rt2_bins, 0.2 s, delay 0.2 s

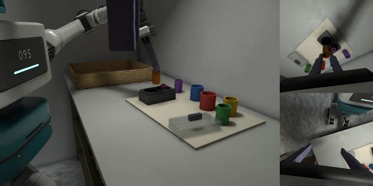R 398 -186 1084, 0 0 -100, 0 100 0, 128. L 468 347 935, 35 -2 -94, 5 100 0, 32. Base. Camera 420 -450 1094, -2 95 -31, 100 2 -1

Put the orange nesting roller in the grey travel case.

0 128 128 128 128 128 128 0 126 129 126 128 128 128 200 128 128 128
